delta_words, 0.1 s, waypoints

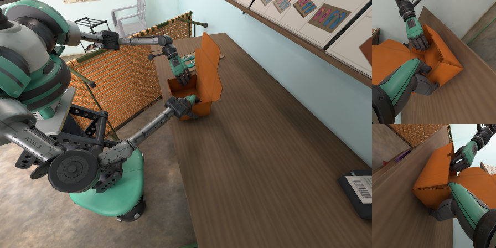R 20 548 547, 53 83 16, -20 -6 98, 15, tips 14 31 124, 21 61 125, 3 62 126, -13 63 122, -28 63 110. L -38 523 755, 33 94 7, -27 2 96, 5, tips 15 -36 124, 21 -55 126, 5 -57 125, -12 -57 122, -28 -56 110. Base. Camera 1369, -3 75 66, 100 4 0

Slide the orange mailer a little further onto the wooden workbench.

R right 2 down 12 near 4 tipaway 1 ccw 1 tipright 1 open 3t501498500i500503500m500503499r500502500l501503499 L right 1 down 2 away 2 tipaway 0 close 5t501490497i499509497m500501500r500504498l501502499 B500500500
